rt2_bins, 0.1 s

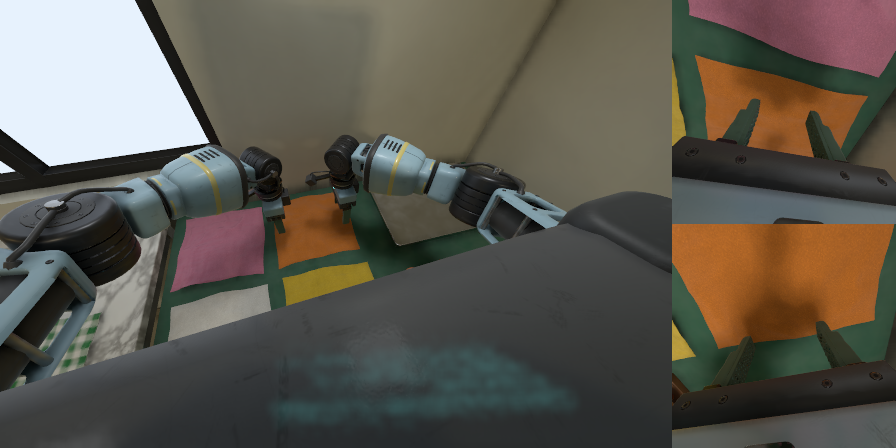R 538 -169 59, 0 -1 -100, 100 -1 0, 76. L 548 23 64, 0 0 -100, 100 -3 0, 58. Base. Camera 115 -21 607, 56 -17 -81, -29 -96 0

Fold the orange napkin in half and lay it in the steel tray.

0 129 128 126 128 128 128 78 129 128 126 128 128 128 120 128 128 128
